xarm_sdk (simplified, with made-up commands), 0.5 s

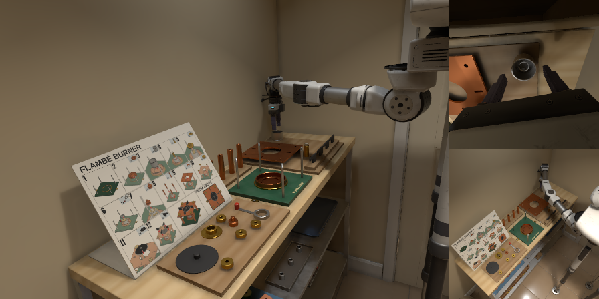R 837 -363 86, 0 0 -100, 17 -99 0, 75. Base. Camera 176 1033 482, 56 -77 -31, -82 -56 -10
arm.set_servo_cartesian([837.2, -363.3, 85.7, -179.9, 0.0, 9.7])
arm.set_gripper_position(578)
base.move(0.0, 0.0, 0.0)

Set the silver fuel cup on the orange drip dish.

arm.set_servo_cartesian([835.0, -363.5, 64.8, -179.9, 0.0, 9.7])
